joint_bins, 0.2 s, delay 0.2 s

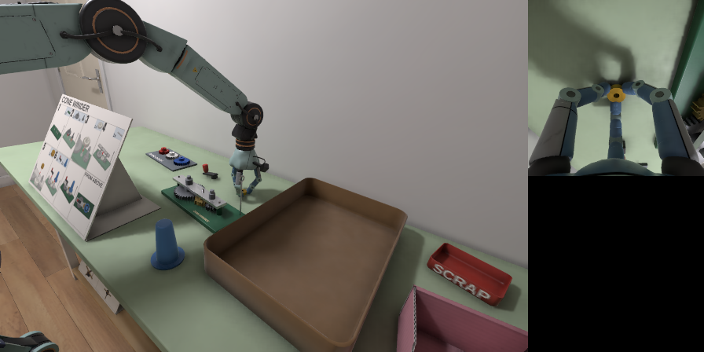R joints 24 65 54 3 56 -158, 592 -277 15, -1 0 -100, -67 74 0, 21, tips 0 -18 146, 16 9 146, -17 9 146. Torso joints 296. Base. Camera -2 -637 403, 81 39 -43, 47 -88 8

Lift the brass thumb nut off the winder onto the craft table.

128 128 128 128 128 128 42 128 119 131 138 133 132 117 135 133 128 128 128 128
